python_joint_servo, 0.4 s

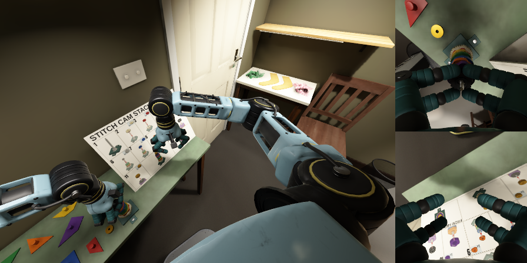R joints 71 37 -70 107 78 -102 -16, 444 -117 174, 0 0 -100, 14 99 0, 40, tips 19 -28 112, 19 28 112, -19 28 112, -19 -28 112. L joints 100 45 -117 124 -95 70 56, 371 137 98, 0 0 -100, 92 -38 0, 2, tips 19 9 108, 19 -8 107, -19 -9 108, -19 9 107. Torso joints 733. Base. Camera 122 -41 612, 58 -35 -74, -52 -85 0
right.servo_j([1.248, 0.646, -1.220, 1.875, 1.364, -1.783, -0.274])
right.gripper.move(0.040)
right.move_thumb(0.019, -0.028, 0.112)
right.move_index(0.019, 0.028, 0.112)
right.move_middle(-0.019, 0.028, 0.112)
right.move_ring(-0.019, -0.028, 0.112)
left.servo_j([1.749, 0.777, -2.034, 2.157, -1.652, 1.216, 0.972])
left.gripper.move(0.002)
left.move_thumb(0.019, 0.009, 0.108)
left.move_index(0.019, -0.008, 0.107)
left.move_middle(-0.019, -0.009, 0.108)
left.move_ring(-0.019, 0.009, 0.107)
torso.move(0.733)
base.move(0.000, 0.000, 0.000)

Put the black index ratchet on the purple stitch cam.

left.servo_j([1.749, 0.777, -2.034, 2.158, -1.653, 1.216, 0.974])
left.gripper.move(0.008)
left.move_thumb(0.019, 0.014, 0.108)
left.move_index(0.019, -0.013, 0.108)
left.move_middle(-0.019, -0.013, 0.108)
left.move_ring(-0.019, 0.013, 0.107)
